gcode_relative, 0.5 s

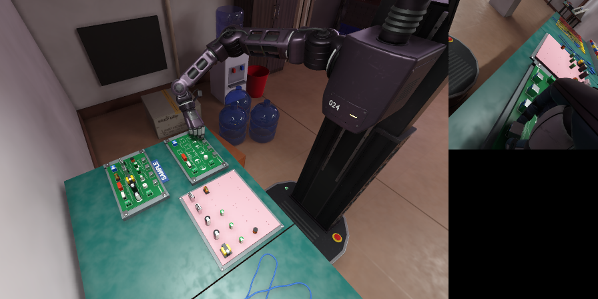R 392 -385 20, -1 2 -100, 1 100 2, 9, tips 13 24 104, 13 54 105, 6 38 53, -8 34 48, -18 33 44. Base. Camera 682 225 640, -39 -57 -73, -83 56 1

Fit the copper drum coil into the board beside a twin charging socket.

G91 G1 X4.3 Y37.3 Z35.0 A0.0 B0.1 C-4.8 S14.1
M100 (thumb) -0.1 -2.2 0.0
M100 (index) 0.7 3.7 0.0
M100 (middle) 0.1 -1.6 5.7
M100 (ring) 0.1 0.2 6.9
M100 (little) 0.8 -0.9 3.0
